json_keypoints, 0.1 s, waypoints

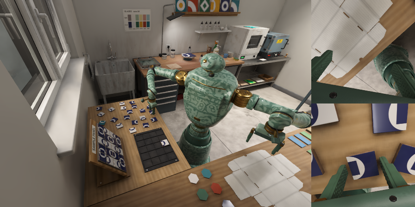R 313 -377 18, 0 0 -100, -43 -90 0, 61. L 345 425 230, 0 0 -100, 0 -100 0, 110. Base. Camera 1080 282 847, -63 -51 -59, -64 77 2
{"right": {"points": [313.4, -377.1, 138.0, 330.8, -340.9, 18.0, 295.7, -413.7, 18.1]}, "left": {"points": [345.8, 424.4, 349.6, 345.2, 359.9, 229.3, 345.7, 489.9, 229.8]}, "base": [0.0, 0.0, 0.000]}

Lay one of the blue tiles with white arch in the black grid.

{"right": {"points": [312.8, -377.6, 138.4, 330.3, -340.5, 18.7, 296.0, -413.6, 18.2]}, "left": {"points": [345.7, 424.8, 350.0, 345.7, 359.8, 229.9, 345.7, 489.8, 230.0]}, "base": [0.4, 0.7, 0.001]}
